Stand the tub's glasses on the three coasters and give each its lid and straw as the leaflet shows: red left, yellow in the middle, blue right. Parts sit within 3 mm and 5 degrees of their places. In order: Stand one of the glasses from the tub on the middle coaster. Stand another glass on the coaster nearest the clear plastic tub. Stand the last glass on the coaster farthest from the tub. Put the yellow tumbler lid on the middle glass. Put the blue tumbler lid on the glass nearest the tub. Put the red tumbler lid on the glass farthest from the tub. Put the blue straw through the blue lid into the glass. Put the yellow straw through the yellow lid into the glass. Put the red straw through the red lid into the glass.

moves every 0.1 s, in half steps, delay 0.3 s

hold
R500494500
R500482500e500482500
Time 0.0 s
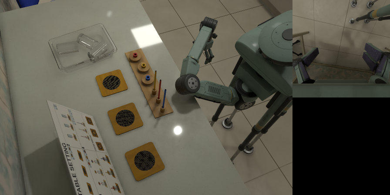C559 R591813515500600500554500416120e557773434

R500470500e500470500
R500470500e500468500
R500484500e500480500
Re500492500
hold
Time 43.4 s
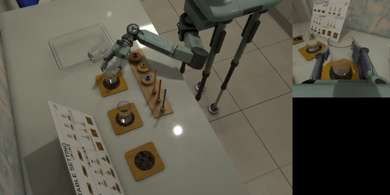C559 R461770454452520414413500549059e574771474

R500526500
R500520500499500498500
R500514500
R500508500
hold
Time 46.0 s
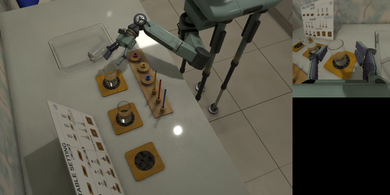C559 R464765469442530424427522565080e577771474

R492492516490524473500
R491494514488524474500
R489494515487526475500e488514494
R489494515487526475500e480524490
R489498515487526475500
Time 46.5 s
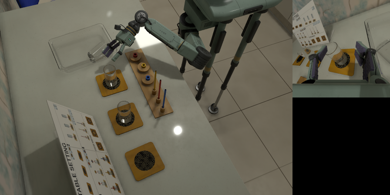C559 R462764472436539434451544575080e577771474

R489496518485526476500
R490494517485524476500
R490496517485524476500
R490498517483526477500
R490498517483526477500
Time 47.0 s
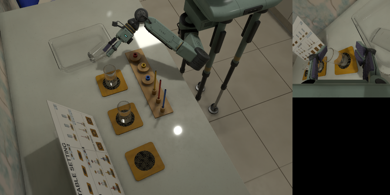C559 R459762477431547445481562576080e574772474

R490498517483524477500e473508497
R490500520483524477500e465514496
R490502517483524477500e474506499
R492500516482524479500
R491500519482524479500
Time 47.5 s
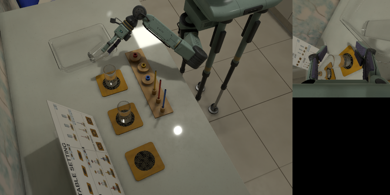C559 R456762482431555453513573567080e571770475

R490502520481526477500
R490502520481526477500e467506502
R491502519482524479500e463512500
R491504519482524479500e472498506
R493502520482524479500e480486510
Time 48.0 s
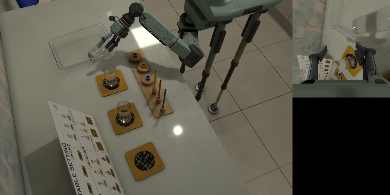C559 R454762486433562459543577547080e566768476

R494502522482524479500
R493504520482524479500
R493506520481524477500
R493506520482524479500
R493506520483524477500
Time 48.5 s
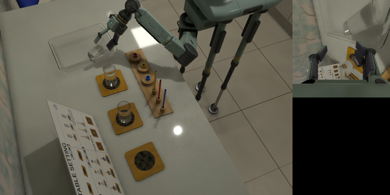C559 R452763492437568463566572522080e559768477

R495506521483524477500
R495506521483524477500
R495508521482526476500
R493510520483526477500
R495512521483526477500
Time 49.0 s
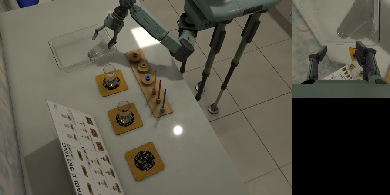C559 R450764497444575465581558494080e554763481

R495510521485524476500
R496510518485524476500
R496512518486526478500
R495514516489526478500
R496514515489526478500
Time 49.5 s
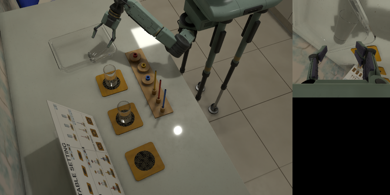C559 R448767503453581465587536467080e548759485

R497516512490526480500
R496518508493522483500
R496518505495516489500
R498510504498510494500
hold
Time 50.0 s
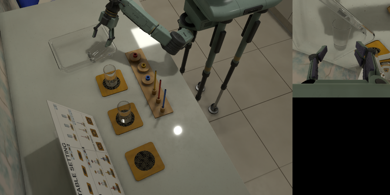C559 R447771506461586467581515444080e543758488

R500500500500500500500
hold
R499504498
R493522498
R488542497
R488550497502500499500e491528487
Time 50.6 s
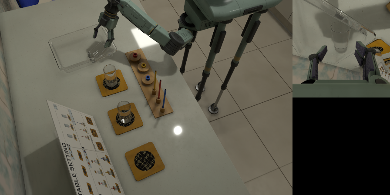C559 R447773507463587468578511439080e541759488

R489548495
R489542495
R492536496
R493528498
R496522498
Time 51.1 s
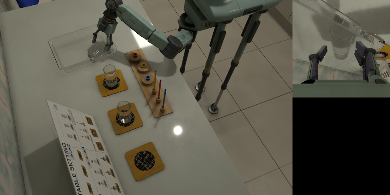C559 R444782506463587468578511439080e540764486

R498512497
hold
R500500500
R501500502500498500460
R500500500500498500460
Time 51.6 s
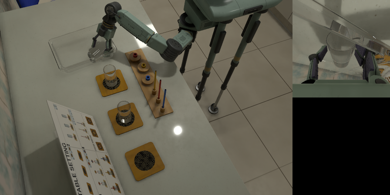C559 R443789505463587468578511439080e540767484

R500498500500500500460
R500500500500500500460
R500500500500500500460
R500500500500500500490
R500500500500500500490
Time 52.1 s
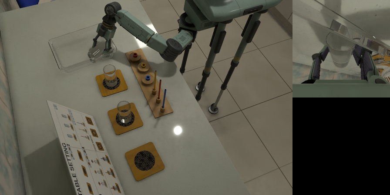C559 R443789505463587468579511439066e540767484

R500500500500500500490
hold
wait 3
R498480501
R500458503504498502500
R504434505512494506500
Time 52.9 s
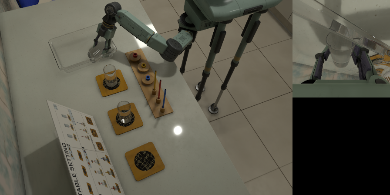C559 R443789505463587468579511440060e540767484

R507422502522488509500
R512418493527484510500
R520420483528480511500
R525430469528478511500
R530434460530478510500
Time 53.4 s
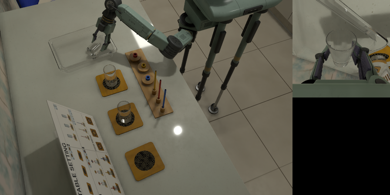C559 R443777506462589474581519444060e540763486

R535438450529478509500
R534444445527478510500
R533448444526476508500
R531452445525478507500
R527458455519482506500
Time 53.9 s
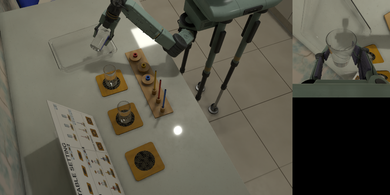C559 R451758497456590490587539469060e545760486

R521464465516486505500
R513478481510492503500
hold
hold
hold
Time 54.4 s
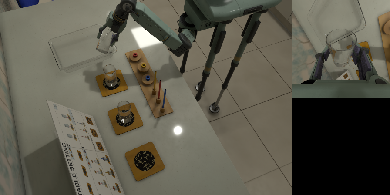C559 R458746485451587501587548494060e550758485

R500498500
B500501500
B500504500
B499509500
B498513500
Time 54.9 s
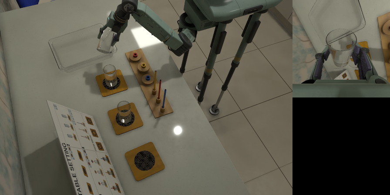C559 R459745484451587501587549495060e551757485

B498518500
B497522500
B497526500
B496530500
B496533501
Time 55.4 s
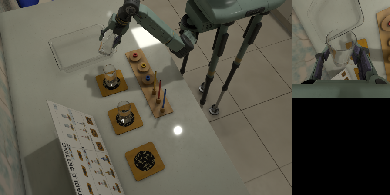C559 R461745479451587501587549495060e553757481

B496536501
B496539500
B495540500
B495542500
B495544500
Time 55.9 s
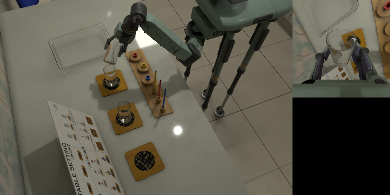C559 R469745464451587501587549495060e561757466

B495545500
B495544501
B495545501
B495542500
B495541500
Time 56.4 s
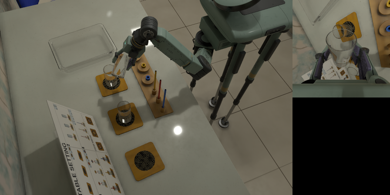C559 R480745444451587501587549495060e571757446

B495540500
B495538501
B496536500
B496532500
B497530500
